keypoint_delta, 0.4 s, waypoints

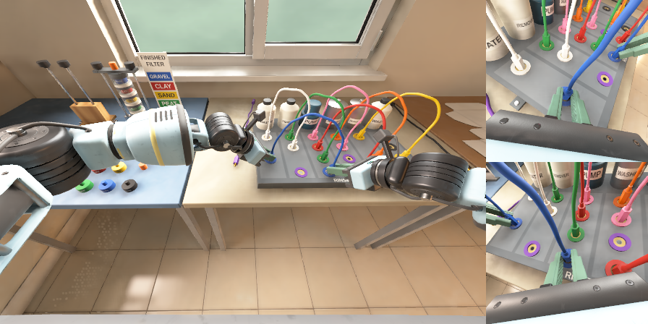R 278 380 315, -33 68 65, 89 0 46, 16. L 87 381 374, 67 68 30, 39 2 -92, 16. Base. Head 0 48. Camera 436, 0 74 67, 100 0 0

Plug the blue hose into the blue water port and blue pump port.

R500499500514500507486500493 L501497500492502515505502485 B500500500 E500500
